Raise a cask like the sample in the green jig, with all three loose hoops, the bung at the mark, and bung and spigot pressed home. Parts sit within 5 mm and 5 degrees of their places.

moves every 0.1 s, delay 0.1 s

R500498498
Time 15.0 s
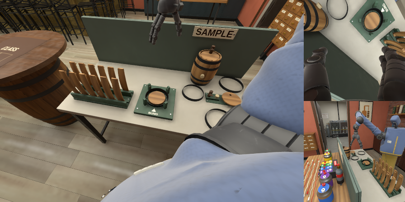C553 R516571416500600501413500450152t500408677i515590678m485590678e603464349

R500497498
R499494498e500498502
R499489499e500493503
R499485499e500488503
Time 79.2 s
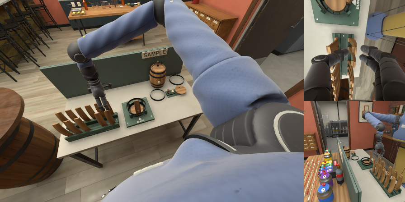C553 R416659358506598483532482407032t500472676i515527678m485527678e509536394

R500499499
hold
hold
hold
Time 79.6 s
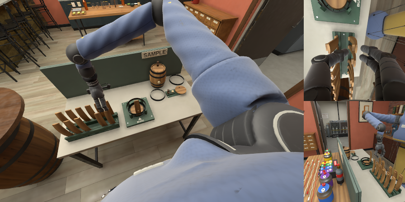C553 R415659359506598484532483407032t500472676i515527678m485527678e509536394

hold
hold
R500499499
hold
hold
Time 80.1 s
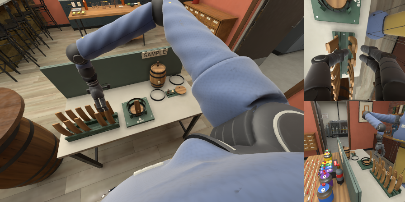C553 R415659359506598484532483407032t500472676i515527678m485527678e509536394

R499499498
hold
R500504497
R501513495
R502522493501500499500e494512500
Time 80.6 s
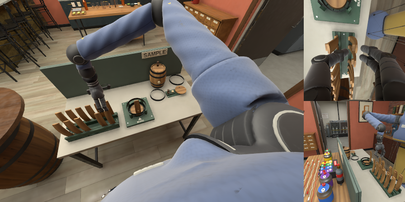C553 R415662358506598484532483407032t500472676i515527678m485527678e509538394

R502526493
R501527493
R501525492
R502521492t500507500i500493500m500492500
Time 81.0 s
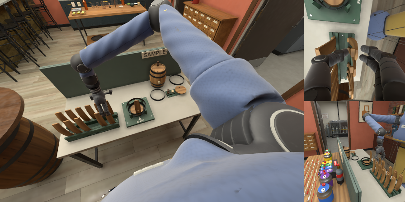C553 R416673355507598484532483407032t500472676i515527678m485527678e506545394

R503516493t500511500i500489500m500489500
R503510493t500504500i500497500m500497500
R501504496t500506499i500496499m500495499
Rt500502500i500498500m500497500
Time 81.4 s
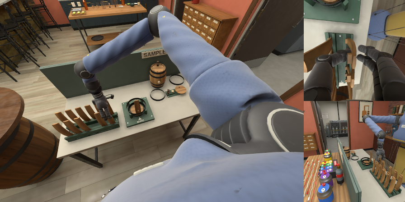C553 R417679353507599484532483407018t500479676i515520678m485520678e505548394

Rt500505499i500496499m500495499
Rt500510496i500492497m500492497
Rt500503501i500497501m500496501
Rm500498501
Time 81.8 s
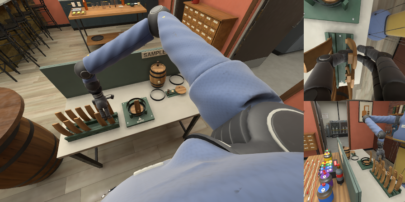C553 R417679354507599484532483407006t500486675i515515676m485514677e506548394

Rt500502500i500499500m500498500
Rt500512494i500492496m500491495
Rt500520489i500486493m500485492
hold
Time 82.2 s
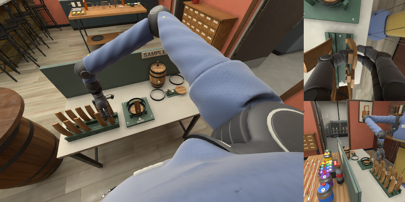C553 R417679354507599484532483407004t500487675i515514676m485512677e506548394

Rt500520490i500485494m500484493
Rt500519491m500484494
hold
hold
R500487499
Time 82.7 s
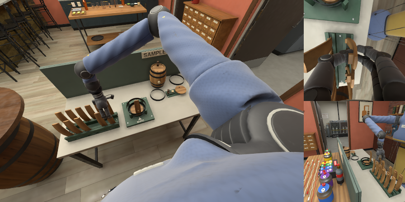C553 R417679354507599484532483407003t500487675i515514676m485512677e506548394

R500474499e504484500
R500459500499500500500e507474500
R502453502e510473500
R509457515499502500500e521474502
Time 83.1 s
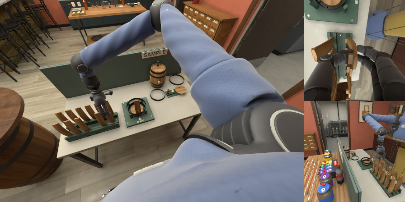C553 R417665354506598484532482407003t500487675i515514676m485512677e509539394

R518468528499505500500i500486495m500484493
R520481533499518500500
R517492529499531500500
R514498523499538499500
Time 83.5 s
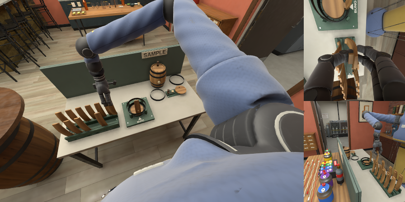C553 R425655367501598481508481402003t500487675i515514677m485512677e525536397

R512498520500540499500e538515506
R510499518501541500500e536514504
R510499518501541500500e536514503
R510499519500540500500e534514502
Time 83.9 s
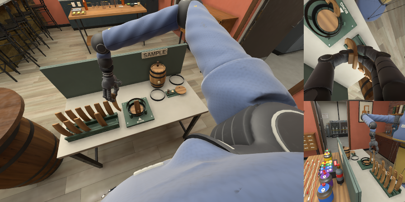C553 R429655376491598484451481415003t500487675i515514677m485512677e541542399

R510499520500540500500e531513501
R510499521500541500500e528512500
R509498521500541500500e526511500
R510498520501540500500e521509499
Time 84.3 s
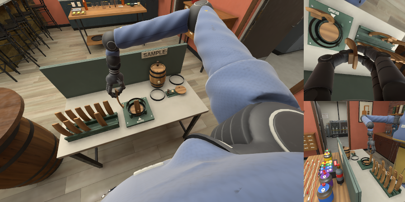C553 R433655385483598491412481457003t500487675i515514677m485512677e552546399

R510499520501541500500t500520490i500487495e519508499
R510499520500540500500e516509499
R510498521500541500500e511506499
R511499521501541499500e509505500
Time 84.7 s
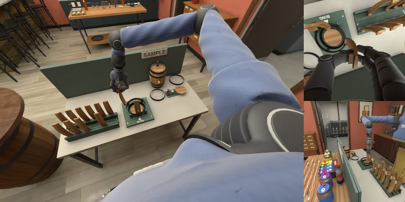C553 R437655395481598502403481515003t500487675i515514677m485512677e559549399

R511498521501541499500e505505500
R511498520500541500500e503503500
R512500519500541500500e497488499
R511498520501540499500e494484500
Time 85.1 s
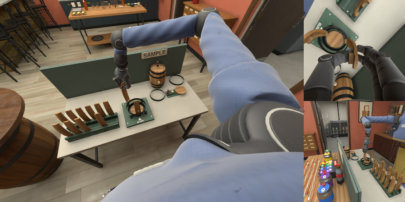C553 R443657405486598513429481568003t500487675i515514677m485512677e559548399

R510498518501537499500e491494500
R508496515501531500500e492493500
R507499510500523500500i500488496m500483492e492485499
R503497505500512500500e494486499
